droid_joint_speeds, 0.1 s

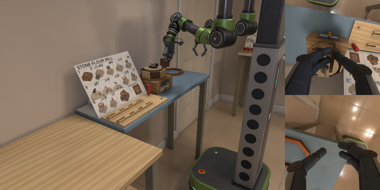R joints 29 -8 102 32 -70 124, 436 -357 962, 0 0 -100, -93 -38 0, 26, tips 0 -22 146, 12 20 147, -12 21 147. L joints -20 -9 116 -44 -112 -79, 405 192 1042, 13 3 -99, -8 100 2, 3, tips 0 12 145, 12 -8 147, -12 -9 146. Torso joints 834. Base. Camera -341 1395 1387, 57 -73 -38, -79 -61 -3

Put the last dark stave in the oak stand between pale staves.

[0.00, -0.01, 0.01, 0.00, 0.00, 0.00, 0.80, 0.000, 0.000, 0.000, 0.000, 0.000, 0.000, 0.000, 0.000, 0.000, -0.26, 0.05, -0.18, 0.13, 1.06, -1.13, 1.00, 0.000, 0.000, 0.000, 0.000, 0.000, 0.000, 0.000, 0.000, 0.000, 0.000, 0.000, 0.000, 0.00]
